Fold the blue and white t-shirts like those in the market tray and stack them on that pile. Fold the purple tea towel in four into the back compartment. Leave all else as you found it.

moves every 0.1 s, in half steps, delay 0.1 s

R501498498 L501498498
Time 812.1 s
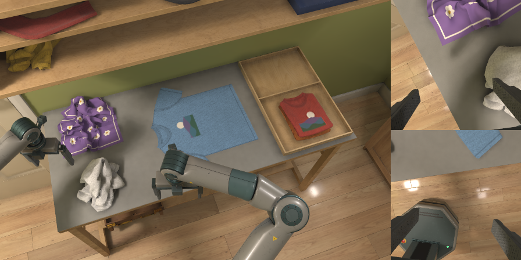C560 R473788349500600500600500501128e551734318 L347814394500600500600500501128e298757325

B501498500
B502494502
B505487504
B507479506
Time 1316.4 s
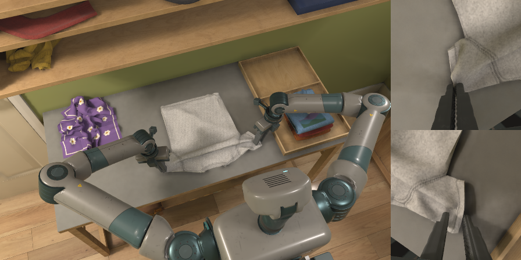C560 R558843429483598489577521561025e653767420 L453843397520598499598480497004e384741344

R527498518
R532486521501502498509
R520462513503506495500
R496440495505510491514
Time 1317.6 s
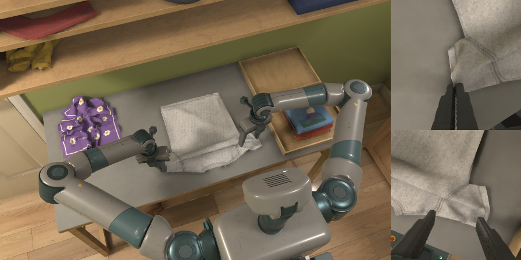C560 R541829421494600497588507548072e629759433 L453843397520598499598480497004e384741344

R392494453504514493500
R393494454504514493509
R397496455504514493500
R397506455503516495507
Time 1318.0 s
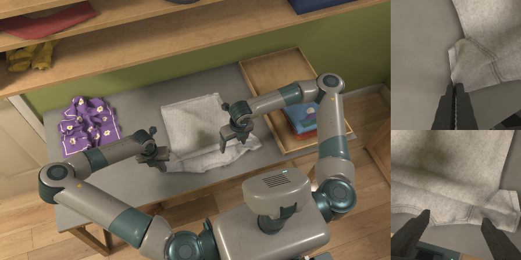C560 R523829414499600499591502540091e606758438 L453843397520598499598480497004e384741344

R397522455502516496500
R412542461503514499500
R438560472502510501500
R465568484501508503500 L503498499
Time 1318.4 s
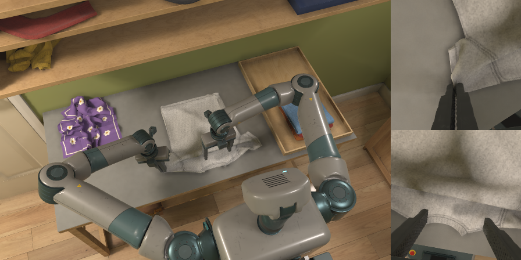C560 R509833409501600500594499533098e590760439 L453843397520598499598480497004e384741344

R488568494
R497552496499502502503
R501530498
hold
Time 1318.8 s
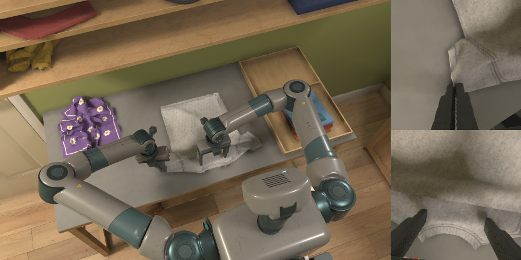C560 R506844408500600500595500531101e585768438 L453843397520598499598480497004e384741344

hold
R503500499
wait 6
R504498500
hold
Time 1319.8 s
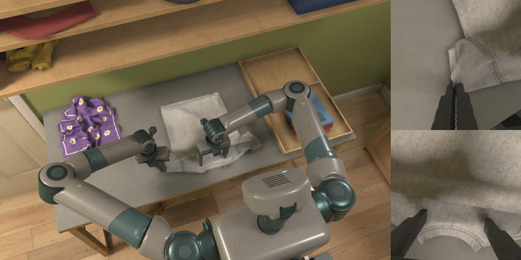C560 R506844408500600500595500531101e585769438 L453843397520598499598480497004e384741344

hold
R503500499502500501497
R501500498502500501496
R501500498500500500503
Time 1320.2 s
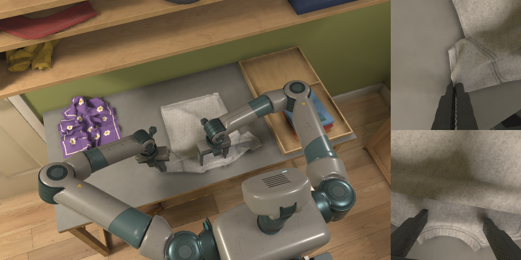C560 R506844408500600501595500531097e585769438 L453843397520598499598480497004e384741344

hold
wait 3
R504500497
R504502497
R504504497
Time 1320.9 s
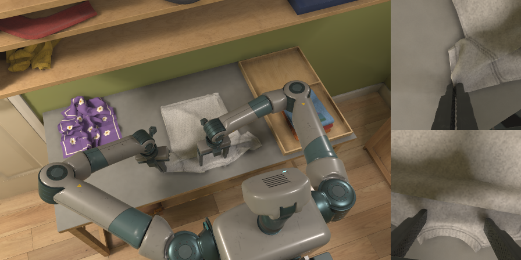C560 R506844408500600500595500531100e585769438 L453843397520598499598480497004e384741344

R503506499
hold
R502504496
R504504493
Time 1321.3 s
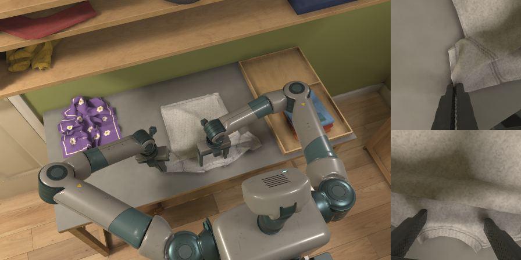C560 R507845408500600500595500531100e585769438 L453843397520598499598480497004e384741344

R506506485
R509504478
R511504470
R513502462
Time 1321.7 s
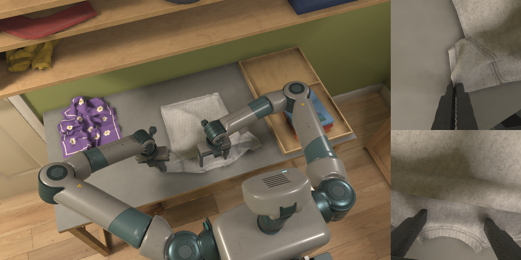C560 R507845406500600501595500531100e585770438 L453843397520598499598480497004e384741344

R515502458
R516502456
R515502458
R513502462
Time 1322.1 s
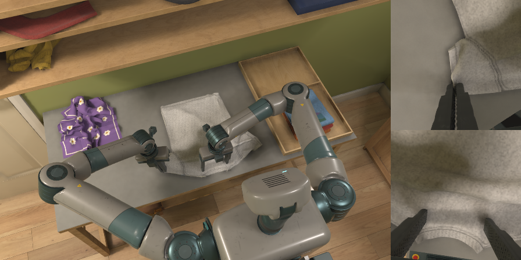C560 R509845400500600501595500531101e584771437 L453843397520598499598480497004e384741344

R510504467
R509502473
R508502480
hold
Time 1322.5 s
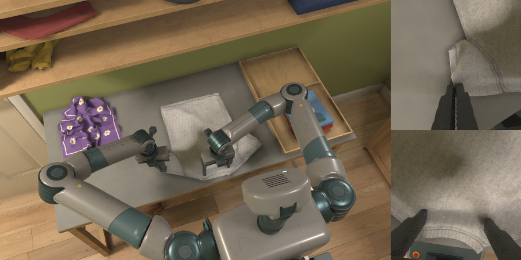C560 R510845396500600501595500531101e583771437 L453843397520598499598480497004e384741344

hold
L501498498500500500500
hold
hold
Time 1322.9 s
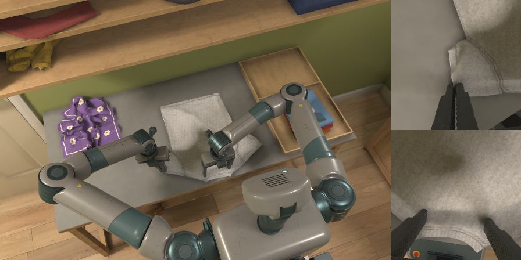C560 R510845395500600501595500531101e583771437 L453843397520598499598479497004e384741344

hold
hold
R503484495 L503498499
R502464496498498499497
R500440500500498500500
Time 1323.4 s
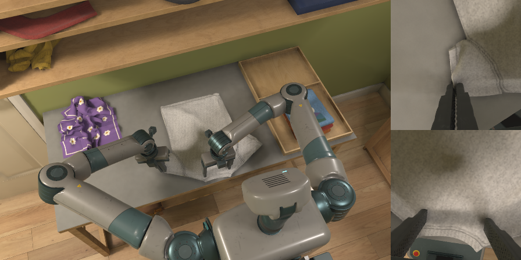C560 R510844395500600500595500531098e583770437 L453843397521598499598479497004e384741344

R497426510502500501492
R491432522506500501500
R481446537510500503492
R467460555512500504500
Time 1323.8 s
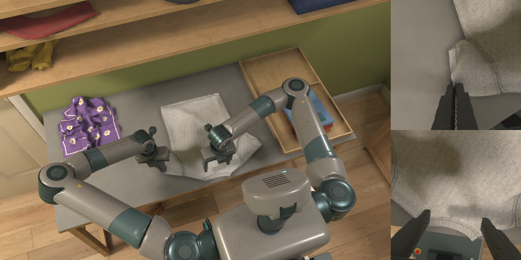C560 R509833398499600503595500531082e583763438 L453843397520598499598480497004e384741344

R455466574513500505491
R445470589513500505500
R437474600513500505492
R431478611515500506500
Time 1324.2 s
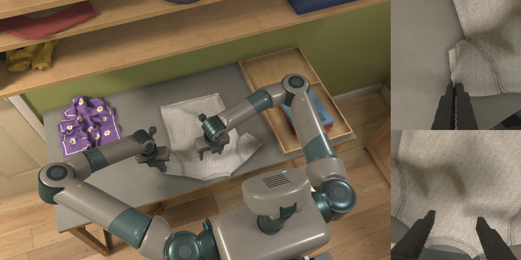C560 R500828411497600509595500531065e580758438 L453843397520598499598480497004e384741344

R427482615515500506492
R424484616516500504500
R423488613516500504493
R426490608515500506500
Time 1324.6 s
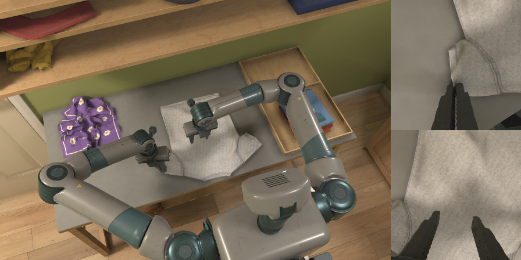C560 R488826430496598517595499531050e574756437 L453843397520598499598480497004e384741344

R429494603515500506496
R431498595515500506500
R431504590514500503496
R431508586512500502500
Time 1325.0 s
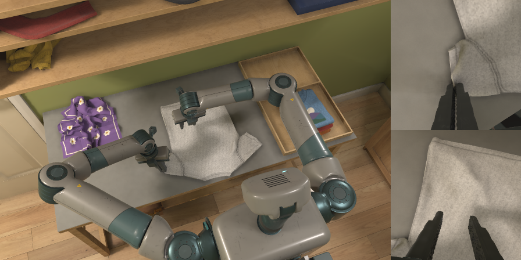C560 R477826446494597524595498531042e566755435 L453843397520598499598480497004e384741344

R429514585512500502497
R428518582512500502500
R426522581512498502496
R425526580512498502500
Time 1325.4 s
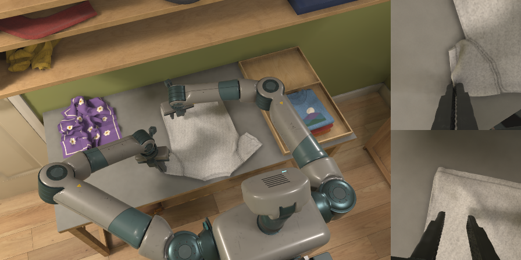C560 R465828460494596529595496531035e554757431 L453843397520598499598480497004e384741344

R426528577511498501500
R437526564510500503500
R452522549508500502500
R472512528
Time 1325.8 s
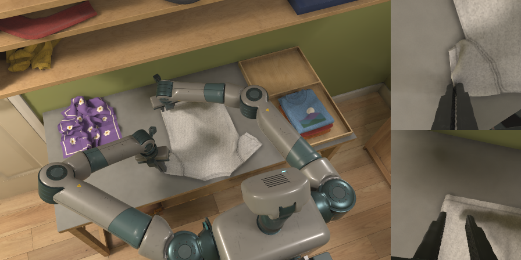C560 R454833472494594533595495531035e540760425 L453843397520598499598480497004e384741344

R486504513
R496500503504500502500
hold
hold
